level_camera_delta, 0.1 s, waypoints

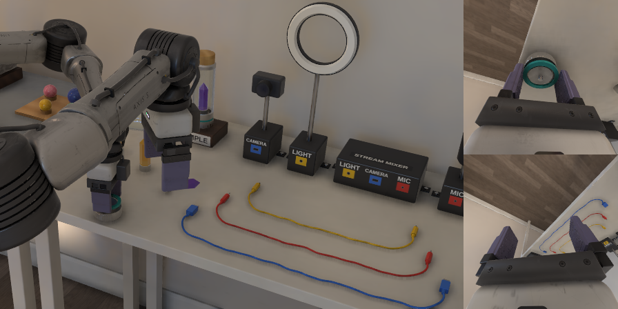R -71 510 893, 0 100 0, -34 0 94, 94. L -220 787 1223, 0 100 0, 16 0 99, 57. Base. Camera 828, 3 48 88, 100 -6 0

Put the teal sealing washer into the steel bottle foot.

R500500500 L500502499500500500490 B500500500
